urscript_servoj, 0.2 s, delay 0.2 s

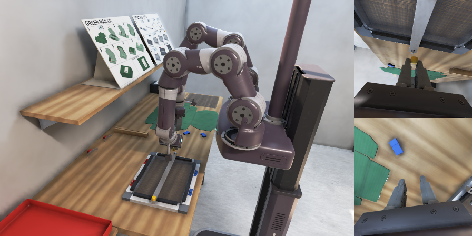R joints 2 29 37 105 0 9 -41, 375 -199 79, 0 0 -100, -63 78 0, 33. L joints -12 29 58 90 -82 -42 6, 339 -22 70, -1 -67 -74, 100 0 -2, 13. Torso joints 828. Base. Camera 113 899 681, 21 -87 -44, -97 -25 4
servoj([0.0323, 0.5015, 0.6440, 1.8328, 0.0026, 0.1627, -0.7185]) # right
rq_move(166) # right
servoj([-0.2133, 0.5107, 1.0060, 1.5715, -1.4351, -0.7292, 0.1008]) # left
rq_move(219) # left
set_torso([0.828])
set_base([0.000, 0.000, 0.0000])

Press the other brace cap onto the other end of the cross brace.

servoj([-0.2182, 0.5154, 1.0292, 1.5646, -1.4076, -0.7331, 0.0696]) # left
rq_move(255) # left
set_base([0.000, 0.000, 0.0003])
